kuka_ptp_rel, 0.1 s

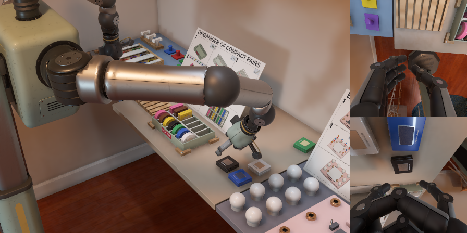R joints 96 48 -126 84 -42 36 -52, 544 -247 81, -11 52 -85, -99 -10 7, 63, tips 0 -50 143, 23 -44 48, 0 31 147, -23 -45 45. L joints 116 59 -125 129 -72 2 -113, 405 291 167, 0 0 -100, 1 -100 0, 10, tips 0 15 145, 23 -13 147, 0 -13 147, -23 -13 146. Torso joints 776. Base. Camera -232 -1212 1020, 43 72 -55, 85 -53 -3

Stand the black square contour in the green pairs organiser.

R: PTP_REL {A1 -0.48, A2 -0.10, A3 -0.10, A4 -0.56, A5 0.26, A6 0.12, A7 -0.37}
R: GRIP(63.1)
L: GRIP(9.7)
